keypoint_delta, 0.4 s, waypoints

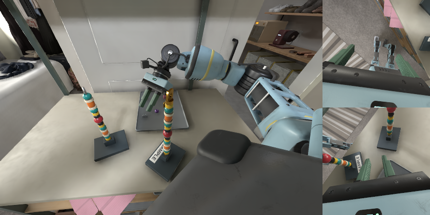R -61 292 351, -45 73 -51, -75 0 67, 31. L -266 174 -63, 0 100 0, 73 0 68, 110. Base. Head -43 40. Camera 461, 0 65 76, 100 0 0

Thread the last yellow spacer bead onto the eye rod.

R568615550547500487531500463 L500500500 B500500500 E501500
